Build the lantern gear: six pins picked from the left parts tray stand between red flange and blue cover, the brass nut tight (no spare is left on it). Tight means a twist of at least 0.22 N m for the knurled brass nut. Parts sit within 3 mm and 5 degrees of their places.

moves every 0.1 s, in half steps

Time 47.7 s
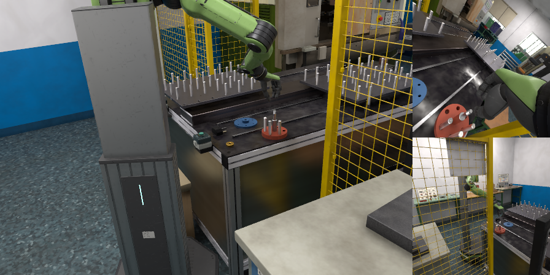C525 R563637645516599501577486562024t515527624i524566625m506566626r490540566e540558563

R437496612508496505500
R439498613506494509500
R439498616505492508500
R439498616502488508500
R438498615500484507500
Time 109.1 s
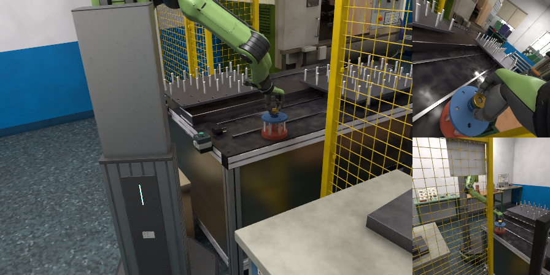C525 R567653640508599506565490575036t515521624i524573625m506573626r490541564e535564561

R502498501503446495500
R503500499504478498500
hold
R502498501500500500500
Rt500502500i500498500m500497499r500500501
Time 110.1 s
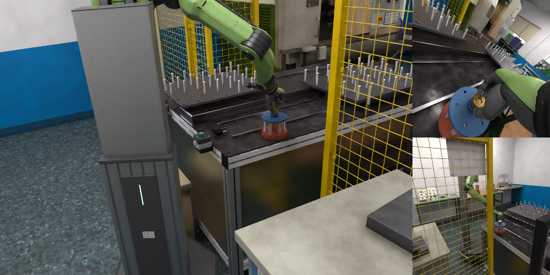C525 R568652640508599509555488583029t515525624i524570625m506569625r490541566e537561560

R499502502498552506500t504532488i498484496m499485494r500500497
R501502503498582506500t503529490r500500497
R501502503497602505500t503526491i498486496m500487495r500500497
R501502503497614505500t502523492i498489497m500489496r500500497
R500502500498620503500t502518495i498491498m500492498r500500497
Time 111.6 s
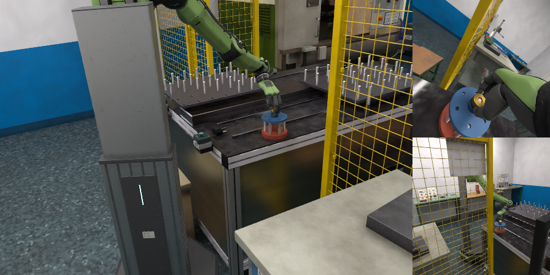C525 R567653641505599486530485406027t515526624i524570625m506568625r490543555e518575619

Rt502516496i498490498
Rt502514497i499492498m500493498
R499502497500498500500t500506499i500497499m500497499
R499502497500494500500t499500500i500501500m500501500
R499502497503476499500t499498500i500502500m500502500
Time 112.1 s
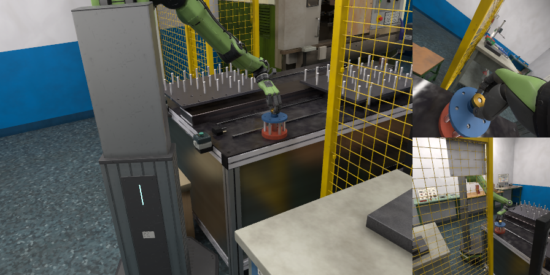C525 R567653641505599487533486407030t515525624i524571626m506569626r490543555e517576618

R499502494504456500500t500497500i500503500m500503500
R500500493508438503500
R503498492507418507500i500501500
R502500497506402509500i500499500
R502500497503388507500
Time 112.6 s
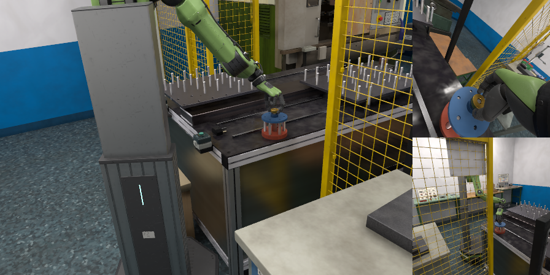C525 R567653640507600496585493449036t516521624i524573626m506572626r490543555e521582590

R501500498500382504500
R500500500500380500500
R501502503501380498500
R501502503502380497500
R500500500503384495500m500501500r500499504
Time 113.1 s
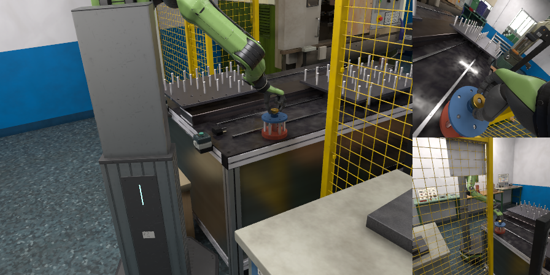C525 R567653640508600503586492551035t516522624i524572626m506572626r490543556e532570564

R500500500503400495500i499500500r500499505
R501500498504418493500r500499505
R501498498503450495500r500499505
Rt499500500r500499505
hold
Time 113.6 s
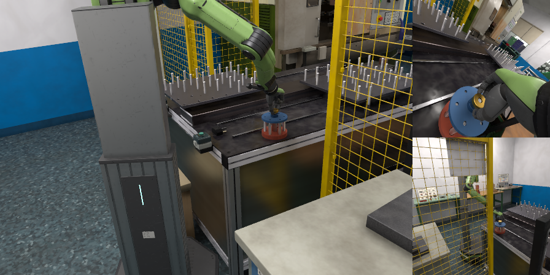C525 R567653640509599509551488585036t515522624i523573626m506573626r490540564e537560560

Rr500500502
Rt500503500i500496500m501496500r500500501
R502500501500502500500t501504499i500497499m500497499
R502500501500504500500t502517496i499491498m500492497r500500499
R500500500500506500500t503531489i498485496m499486494r500500497
R499500502499508502500t504540482i498480493m499481492
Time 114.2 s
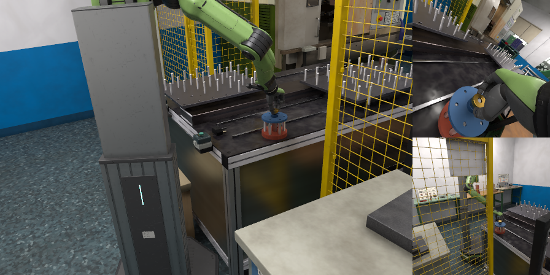C525 R568653640509599509553488584028t515526624i524570625m506569624r490541564e537561560

R501500503500528504500t504539483i498480494r500500497
R501500503498556506500i497479494m500482493r500500497
R501500503498584506500t505535486i497481495m501485494
R501502503497604505500t505530489i497485496m501487496r500500497
R502502501498616503500t504523493i498489497m500491497
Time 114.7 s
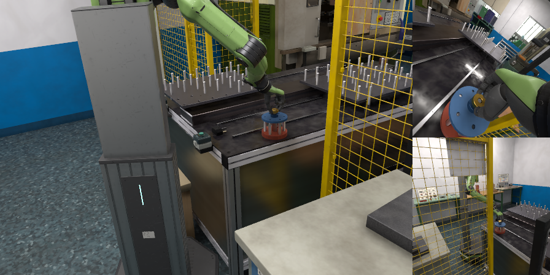C525 R567653640507600503590492543027t514526624i524568625m506567624r490541560e532569564

R500502500500620504500t503515496i498493498m500495499r500501497
R500504500499622502500t503511498i499496499m500498500
R500504500498620499500t502508498i499497499m501500500r500501498
R499502502498616496500t502510498i499496499m500499500r500501499
R499502502495608492500t503515496i499493498m500495498r499501499
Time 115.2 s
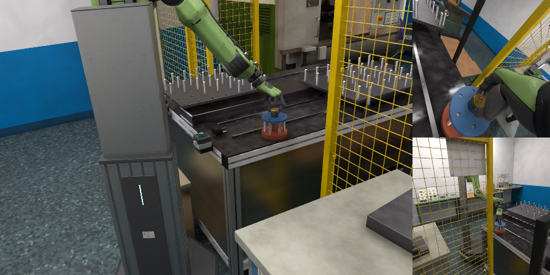C525 R567653640507600496581493442029t514525624i524569625m506569625r490542556e521582590

R499502502493594493500t504523493i498489497m500491497
R500502500492576495500t505528491i498486497m500488496r500501500
R500500500492562497500t506530489i497484495m500486495
R499500497496538500500t506529490
Rt506527490i497484495m500487495
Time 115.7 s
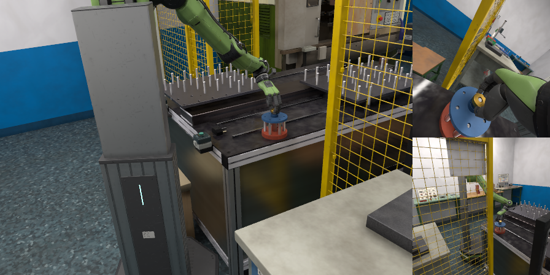C525 R567653641505599487531486406027t514527623i524570625m506569625r490543556e517575618

Rt505525492i498485496
Rt504523493m500488496
Rt503518495i498488497m500491497
Rt501507498i499496499m500497499
R499500494500494500500t500500499i500501500m500501500
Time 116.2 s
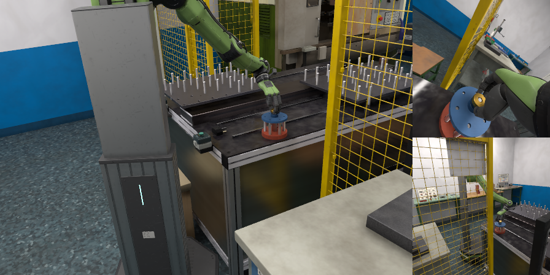C525 R567653641505599487530486406028t515526624i524570625m506569625r490543556e517575619

R500500496502474501500t500499500i500502500m500502500
R499500494504454500500t500498500i500502500m500503500
R500498493508436503500
R503498492507416507500
R503498495505400508500t500501500i500499500
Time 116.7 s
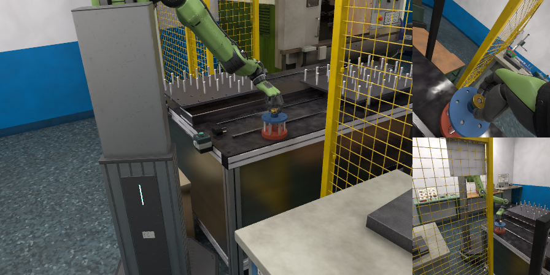C525 R567653640507600494569490428035t515522624i524573625m506572625r490543556e519582597

R502500497503388507500m500499500
R501500498500380504500t499503500
R500500500500378500500
R499500502501380498500t499504499
R499502502502382497500
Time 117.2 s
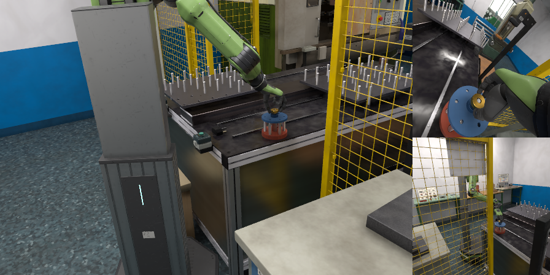C525 R568653639507600501597493523033t515523624i524572625m506571625r490543556e529573567

R500502500503386495500
R500500500503400495500
R500498500504420493500
R502498501503452495500i499499500
R502498501
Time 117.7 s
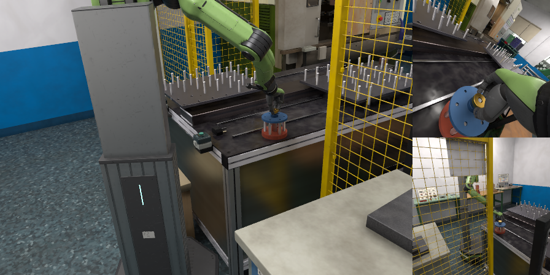C525 R567653640509599508554488583032t514524623i524572625m506571625r490543556e537561560

Rt500501500
hold
hold
hold
R500500500500502500500t501499501r500497510
R499500502500504500500t502513498i499493499m500493498r500497508
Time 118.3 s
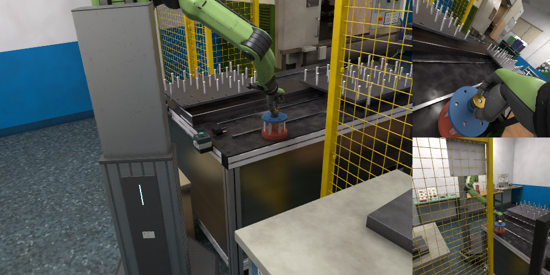C525 R568653640509599509552488585032t515524624i524571625m506571625r490541561e537561560

R499500502500506500500t503523494i499488497m500488496r500499503
R499500502499510502500t502518495i499491498m500492497r500500497
R499500502500532504500t503521494i499490498m500491497
R499500502498558506500t504524492i499488497m499490496r500500497
R499502502498586506500t504527491i498487496m499488496r500501497
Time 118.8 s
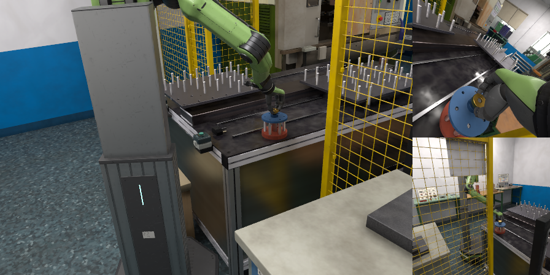C525 R568653640508600506570490571028t514526624i524569625m506569624r490540560e536563560

R501502503498606506500t504529489i498485495m499487495
R501502503500616504500t505533487i497482495m500485495r500501498
R499502502498620503500t505531489i498484496m500487496r500501498
R499502502499622502500t505529490i498485497m500489497
R499502502498622499500t505525492i498487497m500491497r500501499
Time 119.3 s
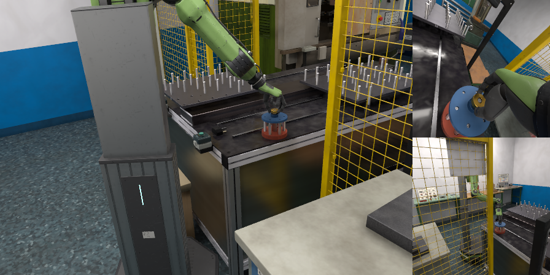C525 R567653640506600499597494478026t513526624i524568625m505567624r490542556e524579578

R499502502496616495500t505520494i498490497m501494498
R499504502495610492500t505514497i499493498m501496499
R501504503493596493500t504510498i499495499m501498500
R501502503491576496500t504509498i499495499
R500502500493556500500t504513497i499492499m500495499
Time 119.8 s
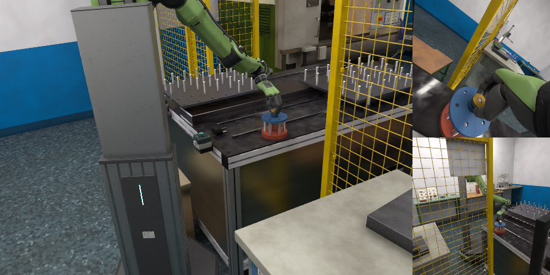C525 R567653640506599488538487409028t514526624i524570625m506569625r490543556e518579611

R501502498496532500500t505517496i498490498m500492498
Rt505520495i498487497m500490497
R500502496500502500500t505520494m500490496
Rt504519495
Rt504518495i498488497m500492497
Rt502512497i499492498m500495498
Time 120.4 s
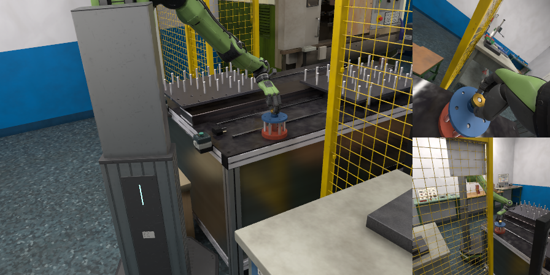C525 R567653640505599487530486406027t515526624i524570626m506568625r490543556e517575619

R501502498500498500500t501504500i500498500m500498500
R501502498500490500500t500499500i500501500m500501500
R502502497503470499500t500498500i500502500m500502500
R502502494504452500500t500497500i500502500m500502500
R503500492507432504500
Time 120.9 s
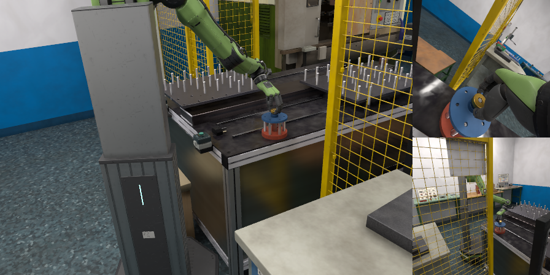C525 R567653640507599491552488415034t515523624i525573626m506571625r490543556e518580608

R502500494507412507500m500501500
R500500496505396508500
R500500496501386506500
R501500498501380503500
R500502500500378500500
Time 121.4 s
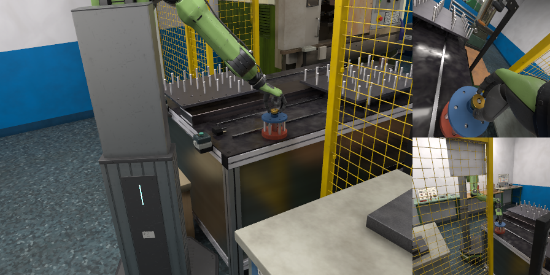C525 R568653640507600499600493496035t515522624i525573626m506571625r490543556e525579576

R500502500501380498500t500501499
R500502500502382497500
R500500500503388495500t500501500
R500500500504404493500r500499503
R501500498503426492500t500499501i499500500m500501500r500498506
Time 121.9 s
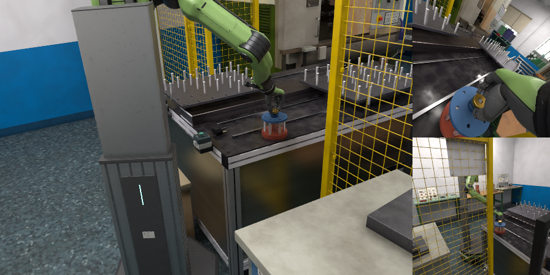C525 R567653640508599508561489579034t515522624i525573626m506571625r490542558e536563560

R501500498503460495500r500498506
Rr500499505
Ri500499499r500499504
R502498501m501500500
Rt500505500i500495500m501495500r500500502
R500500500500504500500t501508499i500496500m500496499
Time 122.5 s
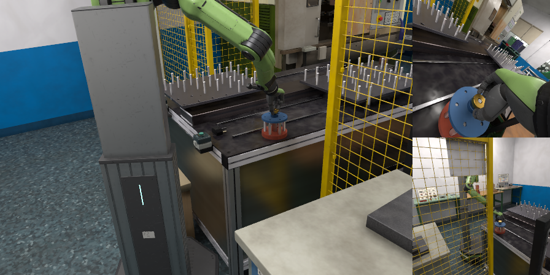C525 R568653640509599510551487585035t515522625i524572625m506572625r490540565e537561560

Rt502522494i499489498m499490497r500501498
R500500500500506500500t504535486i498482494m499485493r500500497
R500500500499514502500t504534486r500500497
R499500502498538503500t504532488i497482495m500485495r500500497
R501500503498564506500t504529490i497483496m500487496r500500497
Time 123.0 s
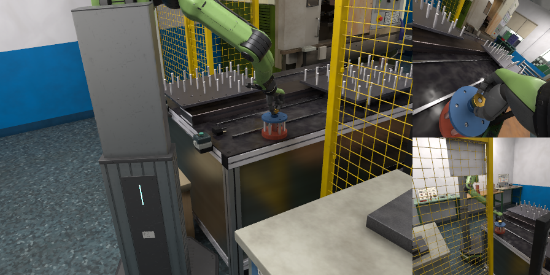C525 R568653640508599507563489577027t514527624i524569625m506568624r490541562e536562560

R501500503498590506500t503523493i498487497m500490497r500500497
R499502502498608506500t503519494i499490497m500493497r500501497
R500502500498616503500t502514496i499492498m500495498r500501497
R500502500498620503500t502511498i499494499m500497500
R500502500499622502500t502510498i499495499m500498500r500501498
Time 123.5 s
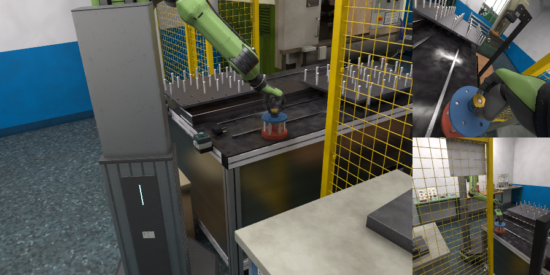C525 R567653640506600501600493506028t514525624i524569625m507568624r490541558e526577573

R497502501499620497500t503515496i499493498m499496499
R497502501497614493500r500501499
R499502502494608491500t503516496i499492498m500494498
R499502502493590493500t503520495i498489498m500492498
R501502503491570496500t504524493i498487497m500490497
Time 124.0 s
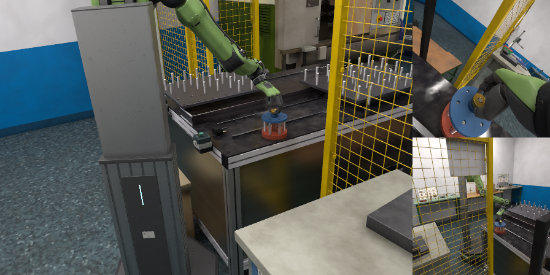C525 R567653640507599491551489415028t514526624i524569625m506568625r490543556e518580606

R500500500493550500500t505523493
R499500497496526500500t504520494
R500500496498508499500t504517496i498488497m500491497
Rt503512498i498490498m500494498
Rt503513497m500493498
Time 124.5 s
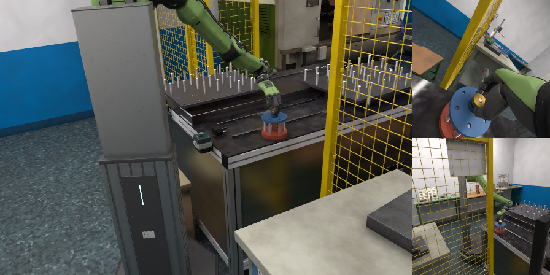C525 R567653640505599487530486406028t515526624i524570626m507569625r490543556e517575619

Rt502509498i499494499m500496499
R499500497499498502500t500502500i500499500m500499500
R499500497500488500500t500499500i500502500m500501500
R500502496503466499500t500498500i500503500m500503500
R500500496507448500500t500498500i500503500m500503500
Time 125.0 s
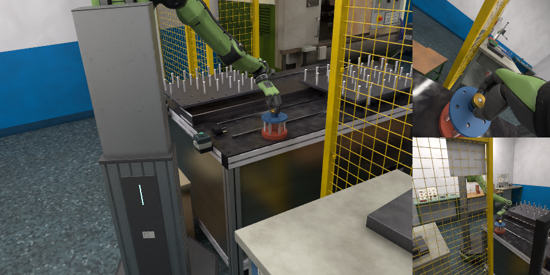C525 R567654640506599488540487409032t515524624i524572626m507570626r490543556e517578613

R502498494507426504500
R502498494507408507500i500500499
R500500496505394508500t500501499
R501500498501386506500
R502500501499382502500
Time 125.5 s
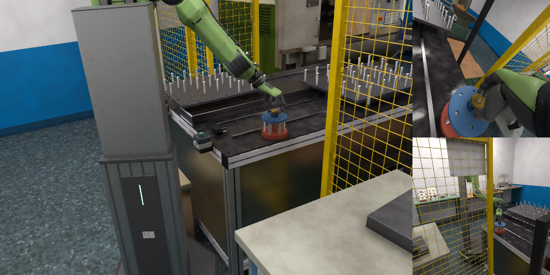C525 R567653639506600498595493468035t515522624i524573625m507572626r490543556e523580580

R501502503500380500500i500500501
R501502503502380497500
R500500500503380495500t499501500
R500500500503390495500t500500501r500499503
R501500498504408493500t500499501r500498506
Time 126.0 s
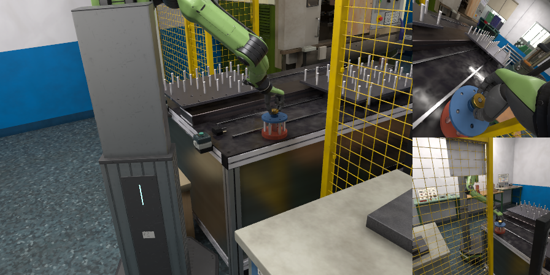C525 R567653640508600505574491566035t514523624i524573626m507572626r490542557e535565561

R503498499504434493500r500498506
R502498501503468495500r500499505
R502500501501490498500
Rr500500502
Rr500500502
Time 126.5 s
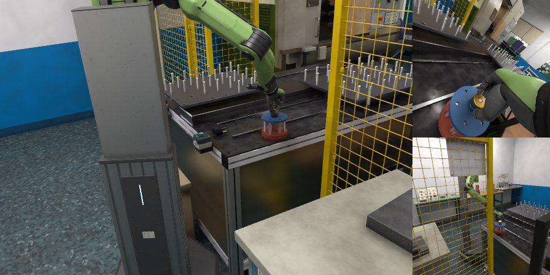C525 R567653640509599509551487585036t515522625i524573626m507572626r490540564e537561560

R500500500500502500500t501504499i499496499m500498499r500500502
R500500500500504500500t502517496i499490498m499492497r500500499
R499500502500506500500t501503499i500497499m500498499r500500501
R499498502500506500500t501515496i499491498m500493498r500500499
R499498502501518503500t503528491i498485496m500488496r500500497
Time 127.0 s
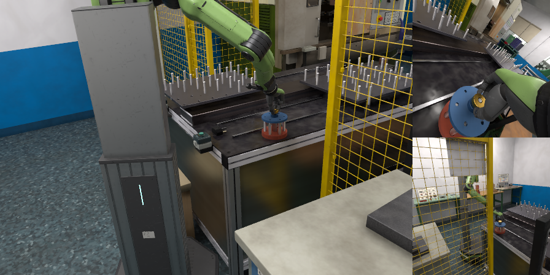C525 R568653640509599508555488583028t515526624i524570625m506569624r490540565e537561560

R499500502498542506500t504535487i498482495m499485495r500500497
R499500502498570506500t504533488r500500497
R501500503498594506500t505534486i497481494m499485494r500500497
R502502501498610506500t505528490i497485496m500488496
R502502501498618503500t504520494i498489498m500492498r500501497
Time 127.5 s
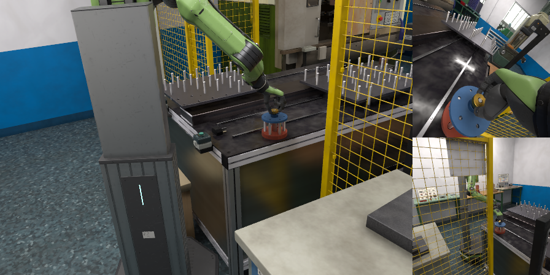C525 R567653640507600503594493532027t514526624i524569625m505567624r490540560e530571565

R500502500498620503500t503516496i498491498m501494499r500501497
R500502500500620500500t502514496i498492498m500496499
R500502500499618497500t502511497i498494498m500497499r500501498
R500502500496612495500t502509498i499495499m500498500
R499502502493602493500t503513497i499493499m500497499r500501499
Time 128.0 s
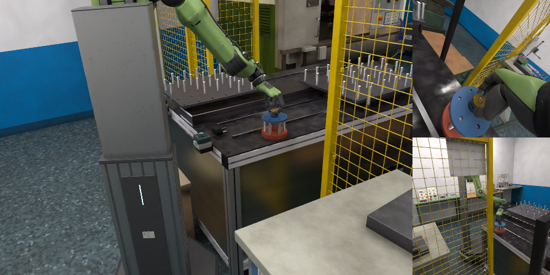C525 R567653640507600494568491427029t514525624i524570625m506568625r490542556e520582593

R499502502492586495500t503520495i499490498m500493498
R500502500492568497500t504523493i498487497m500490497
R498502499493548500500i498486496
R499500497497524501500t504521494
Rt503520495i498487497m500491497
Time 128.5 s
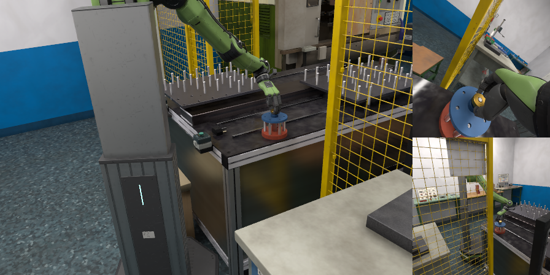C525 R567653641504599487530486406027t515527624i524570626m506568625r490543556e517575619

Rt502518495
Rt502518495i498488497m500492497
Rt501510498i499493499m500496499
R498502496500498500500t500501500i500499500m500499500
R499502497500486500500t500499500i500501500m500501500
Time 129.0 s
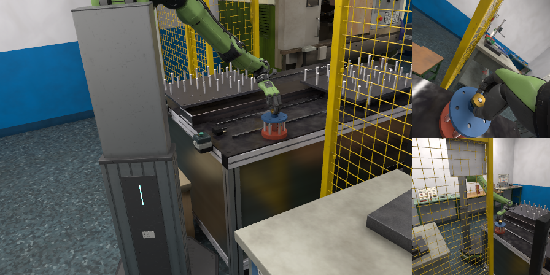C525 R567653640505599487531486406029t515525624i525571626m506569626r490543556e517575619

R500502496503464499500t500498500i500503500m500503500
R502500494507444500500t500498500m500503500
R503498492508424505500
R502498494506406509500
R500498496505392508500
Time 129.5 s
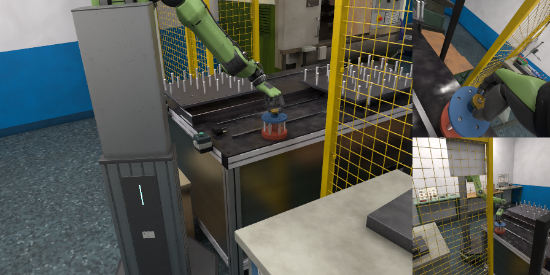C525 R567653639506600496581492442036t516521624i525573626m506572626r490543556e520582593

R501500498501384506500
R502500501501380503500t499502499
R501500503500378500500
R499500502502378497500
R499500502503380495500
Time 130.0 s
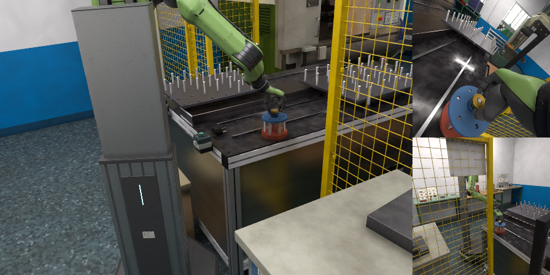C525 R568653640507600503590492543035t515522624i525573626m506572626r490543556e530572566

R498498499503390495500
R498498499504408493500
R497498501504436493500t500500501r500499502
R499498502502470497500t500499501i499499500r500499505
R499498502501492498500r500498506
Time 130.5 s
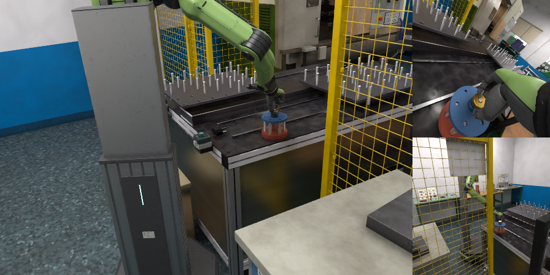C525 R568653640509599509552488585035t515522624i524573626m506572626r490541559e537561560

Rr500499506
Rt500499500r500499504
R500500500r500500503
Rt500505500i500495500m500495500r500500502
R500500500500502500500t501511498i499493498m500495498r500500501
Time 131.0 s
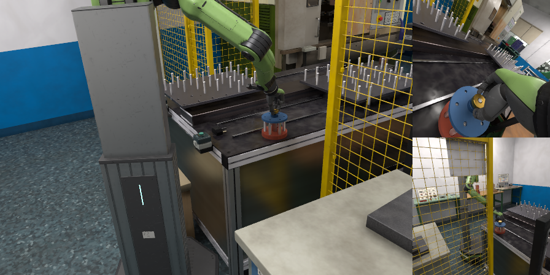C525 R568653640509599509552487585032t515523625i524570626m506570626r490540565e537561560

R500500500500504500500t500503500i500496500m500497500r500500501
R500500500500506500500t501511497i499493498m500495498r500500499
R500500500499510502500t502522494i499488497m500490497r500500497
R499500502500532504500t503529490i498484495m500487495
R499500502498558506500t503526492i498486496m500488496r500500497
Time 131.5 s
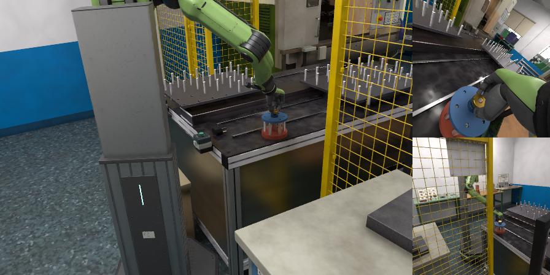C525 R568653640508599507566490575027t514525624i524568625m506568625r490540563e536562560

R499500502497586508500t504525492r500500497
R500502500497604505500t504522494i498488497m500490497
R500502500497614505500t504519495i498489498m500492498r500500497
R500502500498620503500t503517496i498491498m500493498
R500502500499622502500t503514496i498492498m499495498r500501497
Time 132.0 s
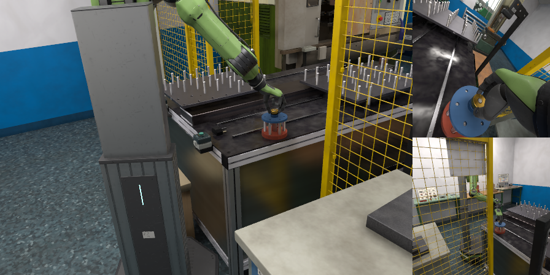C525 R567653640506600500599494488028t514524624i524568626m506567625r490541559e526577572

R497502501499620497500t503512498i499494499m500496499
R497502501498614496500t503510498i499495499m500498500r500501498
R497502501495606492500t503512497i499494498m500497499r500501499
R499502502493592493500r500501499
R501502503491572496500t502511498r500501499
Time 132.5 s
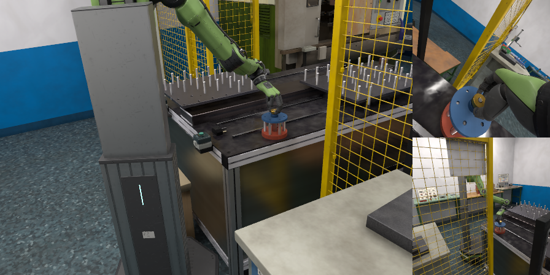C525 R567654640507599491549488414029t515525624i524569625m506568625r490542556e518581604

R500502500493556500500t503516496i498490498m500493498r500501500
R498500499496534500500t503523493i498486496m500489496
R499500497497514501500t504525492i498485496m500488496
hold
Rt503523493
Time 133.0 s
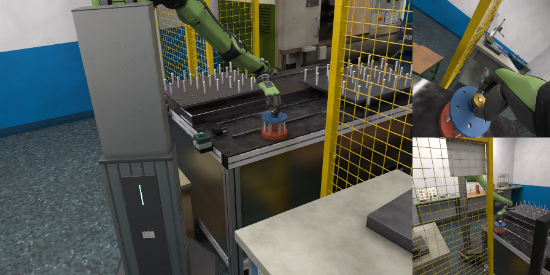C525 R567654640504599487530486406027t515526624i525569625m506568625r490543556e517575620

Rt503518495i498488497m500491497
R499500497498498499500t501507498i499496499m500497499
R499500497500494500500t500499500i500501500m500501500
R499500497503476499500t500499500i500502500m500502500
R500500496506456499500t500498500i500503500m500503500
